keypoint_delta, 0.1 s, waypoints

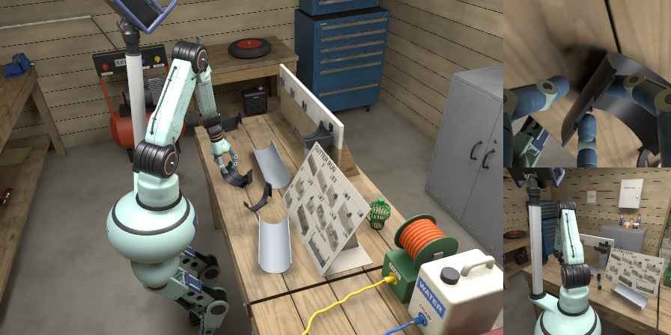R -177 1014 1419, 21 97 -15, 78 -26 -57, 37, tips 0 -26 147, 23 13 146, -23 13 146. Base. Camera 1068, -4 58 81, 100 6 0

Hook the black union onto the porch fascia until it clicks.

R501499499505498496491504508t500505500i496498500m504498500 B500500500
